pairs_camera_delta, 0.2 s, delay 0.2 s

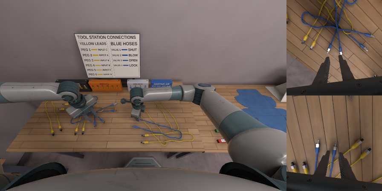R -34 159 719, 0 62 79, 27 -76 59, 30. L -317 141 629, 0 62 79, 64 -61 47, 30. Base. Head 0 52. Camera 702, 0 -61 -79

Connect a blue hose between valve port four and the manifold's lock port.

R: position x=+0 y=+14 z=+17 rotation rx=+0.1 ry=-0.1 rz=+0.0 | L: position x=+0 y=+0 z=+0 | base forward=+0 left=+0 turn_left=+0.0
